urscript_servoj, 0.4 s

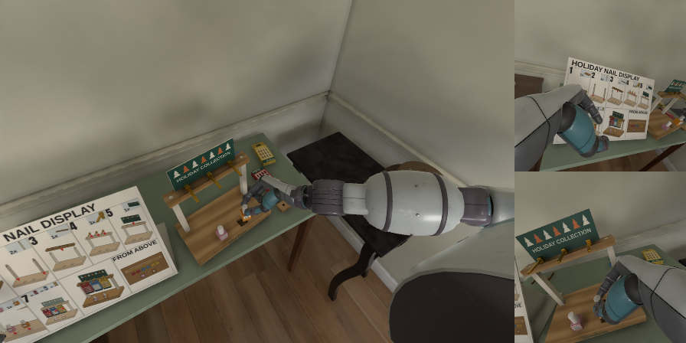R joints 26 68 -50 128 18 -24 101, 495 -146 904, 6 76 -65, 99 -10 -3, 2, tips 21 43 152, 24 75 155, 9 55 79. L joints -44 44 42 124 108 -43 0, 344 427 963, 10 -76 -65, -99 -13 0, 15, tips 22 -33 153, 23 -84 155, 9 -54 93. Torso joints 537. Base. Camera 140 -30 1511, 60 -25 -76, -38 -92 0
servoj([0.4610, 1.1916, -0.8807, 2.2282, 0.3193, -0.4132, 1.7672]) # right
rq_move(251) # right
set_thumb([0.021, 0.043, 0.152]) # right
set_index([0.024, 0.075, 0.155]) # right
set_middle([0.009, 0.055, 0.079]) # right
servoj([-0.7713, 0.7702, 0.7305, 2.1713, 1.8808, -0.7548, 0.0031]) # left
rq_move(222) # left
set_thumb([0.022, -0.033, 0.153]) # left
set_index([0.023, -0.084, 0.155]) # left
set_middle([0.009, -0.054, 0.093]) # left
set_torso([0.537])
set_base([0.000, 0.000, 0.0000])

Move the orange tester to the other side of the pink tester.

servoj([0.8067, 1.2151, -1.2000, 2.1340, 0.8701, -0.2598, 1.2263]) # right
rq_move(255) # right
set_thumb([0.022, 0.052, 0.150]) # right
set_index([0.026, 0.065, 0.152]) # right
servoj([-0.7708, 0.7690, 0.7340, 2.1731, 1.8828, -0.7553, 0.0027]) # left
rq_move(223) # left
set_thumb([0.021, -0.033, 0.153]) # left
set_index([0.023, -0.083, 0.154]) # left
set_middle([0.008, -0.054, 0.093]) # left
set_torso([0.536])
set_base([0.000, 0.000, -0.0003])
